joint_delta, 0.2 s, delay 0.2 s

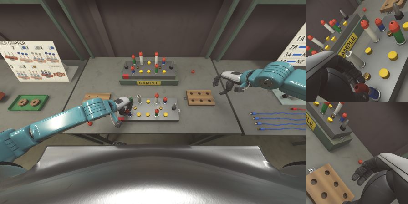R joints 64 80 -80 116 56 -44 37, 438 -358 193, 0 0 -100, 98 20 0, 45, tips 15 17 124, 24 76 125, 7 76 125. L joints 24 50 -58 131 19 -67 45, 343 147 110, -1 0 -100, -90 43 1, 16, tips 15 -30 124, 24 -61 125, 7 -62 126. Torso joints 445. Base. Head 0 60. Camera 97 0 635, 50 0 -87, 0 -100 0

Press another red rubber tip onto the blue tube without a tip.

R500500500499500500500501t500500500i500500500m500500500 L484471502488450467541485t501486496i499506498m499509496 B500500500
